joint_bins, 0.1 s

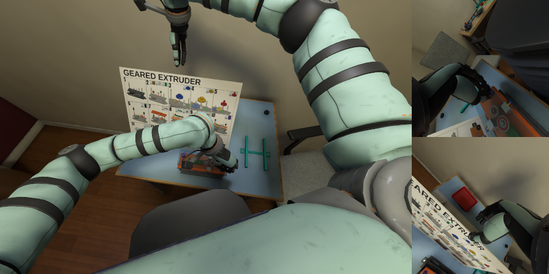R joints 98 37 -72 68 126 -113 111, 571 -77 296, -46 19 -87, 80 -34 -50, 30, tips 12 18 104, 18 60 105, 3 61 105. L joints 62 11 -69 104 96 -81 -5, 246 -138 120, 0 0 -100, 55 83 0, 17, tips 15 -24 104, 19 -54 105, 5 -53 105. Torso joints 244. Base. Head -17 55. Camera 126 -22 611, 44 -17 -88, -29 -96 4

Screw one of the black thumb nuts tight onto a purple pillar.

128 128 128 128 128 128 128 95 128 128 128 128 128 128 128 128 128 131 126 128 122 139 124 114 7 127 128 128 128 128 128 128 128 128 128 128 128 128 128 128
